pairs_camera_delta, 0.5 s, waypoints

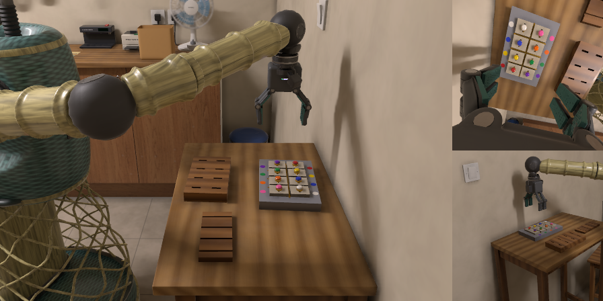R 146 -81 1048, 1 90 44, -100 -2 6, 100. Camera 571, 0 -89 -45

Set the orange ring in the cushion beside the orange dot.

done
